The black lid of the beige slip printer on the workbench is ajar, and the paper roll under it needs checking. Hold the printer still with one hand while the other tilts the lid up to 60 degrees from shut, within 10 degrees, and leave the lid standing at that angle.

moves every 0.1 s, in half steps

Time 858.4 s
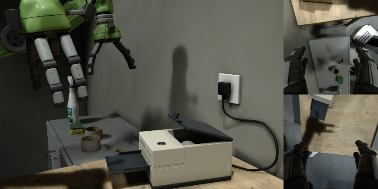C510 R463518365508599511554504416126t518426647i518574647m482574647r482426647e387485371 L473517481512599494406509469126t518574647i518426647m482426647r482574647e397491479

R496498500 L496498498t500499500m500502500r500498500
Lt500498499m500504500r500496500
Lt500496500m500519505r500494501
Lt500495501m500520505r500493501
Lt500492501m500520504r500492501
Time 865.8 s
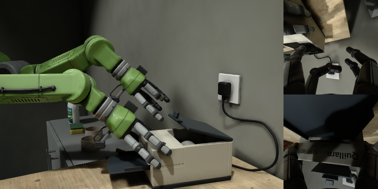C510 R508564410577564500491511599126t519415640i518583641m482582642r482416641e385513395 L515544446574567498503500600106t518548646i518426647m482518616r482549646e396521466

Rt500534510i500449510m500451509r500553510
Rt500539509i500445507m500447506r500560507
Rt499539509i500451506r500560507
Rt499537509 L502500501
Rr500558507 L504500500
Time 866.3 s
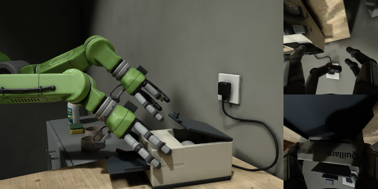C510 R508564410577564500491512599126t520418641i518574644m482574644r482419642e385513395 L515544446574567498503500600106t518548646i518426647m482518616r482549646e396521466

Ri500452506m500451506
L500502500
hold
hold
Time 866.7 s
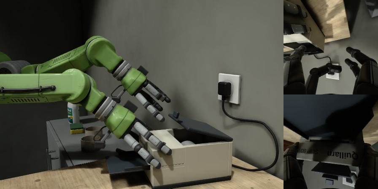C510 R508564410577564500491512599126t520418641i518574644m482574644r482419642e385513395 L515544446574567498503500600106t518548646i518426647m482518616r482549646e396521466

Rt498538509i500453506m500452506r500559507 L503502495
L506506489
L512510486
L517510484
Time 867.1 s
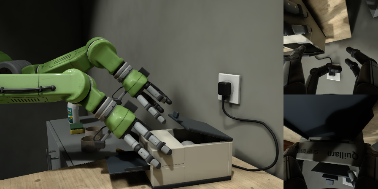C510 R508564410577564500491512599126t519418641i518575643m482575644r482419642e385513395 L517546444574567498503500600106t518548646i518426647m482518616r482549646e398521465

L526508489
L530500498
Rt499539509i501454506m501453506r501559507 L528486504
L520474504
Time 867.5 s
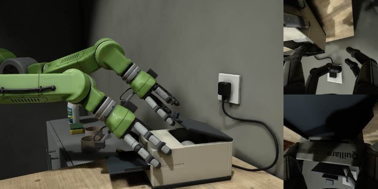C510 R508564410577563500491512599126t519418641i518575643m482575644r482419642e385513395 L523546443574567498503500600107t518548646i518426646m482518616r482549646e403518464

L516466504
L516464504i500502501
L518464505i500503501
Rt498540509i501454507m501453506r501559507 L520466504
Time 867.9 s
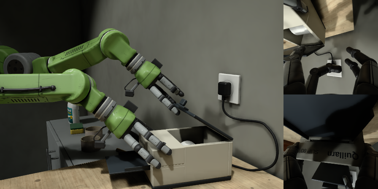C510 R508564410577563500491512599126t520418641i518575643m482575644r482420642e385513395 L526539444574567498503500600107t518548646i518425646m482518616r482549646e407514463

L520468504i500504502
L522470505
Ri501454507m501454506r501559507 L522472505i500502501
Ri501454507m501454506r501560507 L520478504i500501500
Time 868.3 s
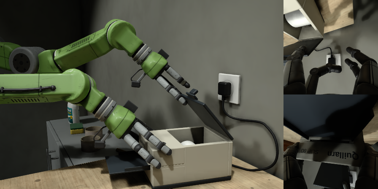C510 R508564410577563499491512599126t519418641i518575643m482575644r482420642e385513395 L531532445574567498503500600105t518548646i518428648m482518616r482549646e412510463

Ri501454507m501454506r501560507 L516484504i500499499
Rt498541509i501455507m501454506r501560507 L512490504i500497498
Ri501455507m501454506r501560507 L508492502i500495498
Ri501455507m501454506r501560507 Li500495498
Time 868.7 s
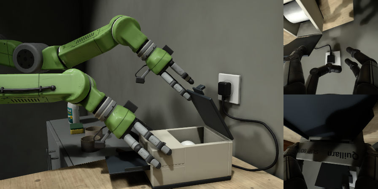C510 R508564410577563499491512599126t519418641i518575643m482575644r482420642e385513395 L534530446574567498503500600106t518548646i518426646m482518616r482549646e414507463

Ri501455507m501454506r501560507 Li500495498
Ri501455507m502454506r501560506 L498500499i500498500
Ri502455507m502454506r501560506 Li500502501
Ri502455507m502454506r502560506 Li500504502
Rt498541509i502455507m502454506r502560506
Ri502455507m502454506r502559506 L498500499
Ri502455507m502454506r502559506
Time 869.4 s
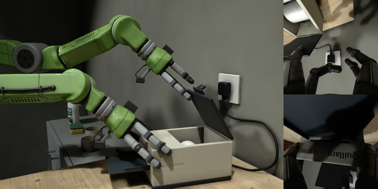C510 R508564410577564499491512599126t519419641i518575643m482575643r482420642e385513395 L534530446574567498503500600107t518548646i518425647m482518616r482549646e414507463

Ri502455507m502454506r502559506
Rt498542509i502455507m502454506r502559506
Ri502455507m502454506r502559506
Rt499521507i501477506m501477506r501530508 L492498502
Rt500499500i500500501m500500501r500500501 L481498506
Ri500501501m500501501r500499500 L466494509
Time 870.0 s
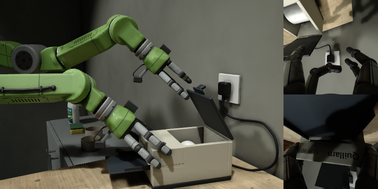C510 R508564410577564499491512599126t519416640i518578642m482577643r482418641e385513395 L531530447574567498503500600107t518548646i518425647m482518616r482549646e413508464

Rt500499500i500501500r500499499e505498498 L454488514e465512511
R500504500t500500501i500500501m500500501r500501500 L444480520
Rt499500500i500500501m500500501r500500499 L435474524
R490494497t499498498i500508497m500507496r500493494 L432470525
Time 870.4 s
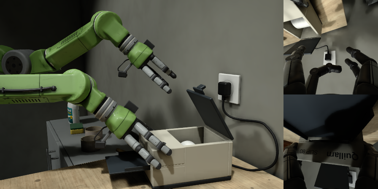C510 R508564410577564500490511599126t519413639i518581642m482581643r482415639e385513395 L519525451575567498503500600107t518548646i518425647m482518616r482549646e403512466

R473480490t499496495i500512493m500512492r500484489 L435468524
R451458485t499490491i500518488m500518487r500480487 L438468523
R428438482t500488490i500516489m500517489r500488493 L440466522
R414426479t500490492i500512492m500512492 L447470519
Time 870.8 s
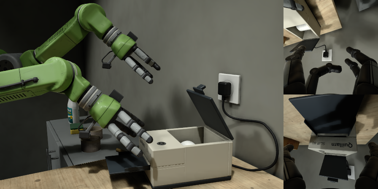C510 R497555407577564500490511599126t518402629i518599631m482600630r482397628e375520393 L507518456575567498503500600107t518548646i518425647m482518616r482549646e394515469

R411424479 L458476514
R424432482i500502499m500501499 L476486507
R444450486t500499499 L492496502
R466468491
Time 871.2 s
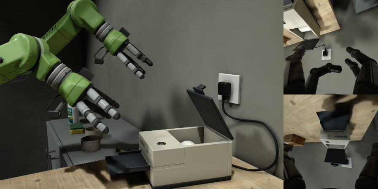C510 R483542404577564500490511599126t518400628i518603628m482602629r482397628e362524390 L502516458574567498503500600107t518548646i518425647m482518616r482549646e391515470

R484486496
hold
hold
hold
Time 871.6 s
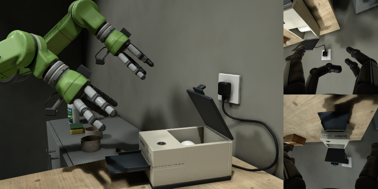C510 R482541404577564500490511599126t518400628i518603629m482602629r482397628e361524390 L503516458574567498503500600107t518548646i518425647m482518616r482549646e391515470

hold
R496498498
R496498498 L494496499
R495496497
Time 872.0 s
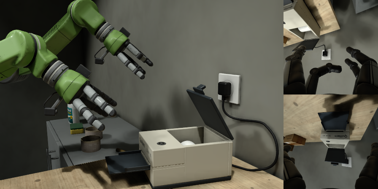C510 R482541404577564500490511599126t518400628i518603629m482602629r482397628e361524390 L502516458574567498503500600107t518548646i518425647m482518616r482549646e391515470

hold
hold
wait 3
R498500499
hold
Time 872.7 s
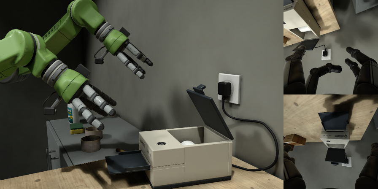C510 R482541404577564500490511599126t518400628i518603629m482602629r482397628e361524390 L502516458574567498503500600107t518548646i518425647m482518616r482549646e391515470

hold
hold
hold
hold
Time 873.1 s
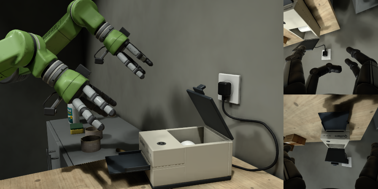C510 R482541404577564500490511599126t518400628i518603629m482602629r482397628e361524390 L502516458574567498503500600107t518548646i518425647m482518616r482549646e391515470

hold
hold
hold
hold
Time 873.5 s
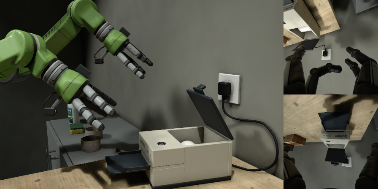C510 R482541404577564500490511599126t518400628i518603629m482602629r482397628e361524390 L502516458574567498503500600107t518548646i518425647m482518616r482549646e391515470

done
